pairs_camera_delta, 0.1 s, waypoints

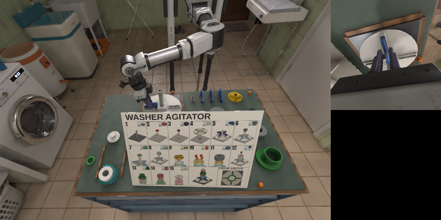R -79 -34 739, 27 60 75, 0 -78 62, 17. Base. Camera 627, -7 -62 -78

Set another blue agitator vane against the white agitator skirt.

position x=-2 y=-34 z=-11 rotation rx=+0.0 ry=+0.1 rz=-0.1 | base forward=+0 left=+0 turn_left=+0.0
